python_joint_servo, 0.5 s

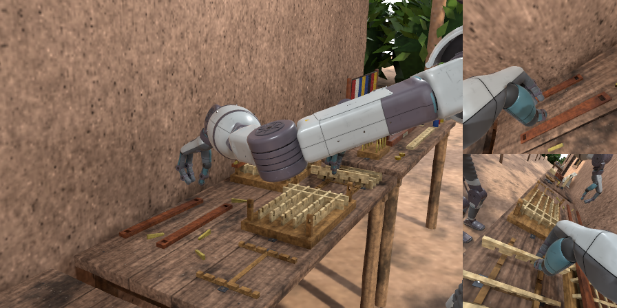R joints 52 63 -54 86 107 -65 -79, 601 -406 85, 1 0 -100, 9 100 0, 0, tips 21 46 153, 25 68 155, 9 54 80. L joints 76 39 -73 84 41 -62 51, 849 196 173, 1 0 -100, -100 -2 -1, 22, tips 21 -37 153, 30 -79 155, 6 -79 154. Torso joints 541. Base. Camera -139 1441 754, 54 -79 -30, -83 -56 0
right.servo_j([0.901, 1.104, -0.943, 1.509, 1.864, -1.141, -1.379])
right.gripper.move(0.000)
right.move_thumb(0.021, 0.046, 0.153)
right.move_index(0.025, 0.068, 0.155)
right.move_middle(0.009, 0.054, 0.080)
left.servo_j([1.335, 0.681, -1.271, 1.467, 0.722, -1.076, 0.891])
left.gripper.move(0.022)
left.move_thumb(0.021, -0.037, 0.153)
left.move_index(0.030, -0.079, 0.155)
left.move_middle(0.006, -0.079, 0.154)
torso.move(0.541)
base.move(0.000, 0.000, 0.000)

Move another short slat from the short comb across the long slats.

right.servo_j([0.994, 1.078, -0.962, 1.731, 1.772, -1.123, -1.059])
right.move_thumb(0.023, 0.062, 0.148)
right.move_index(0.027, 0.052, 0.149)
right.move_middle(0.009, 0.055, 0.079)
left.servo_j([1.334, 0.681, -1.272, 1.465, 0.722, -1.076, 0.890])
left.gripper.move(0.023)
left.move_index(0.030, -0.080, 0.155)
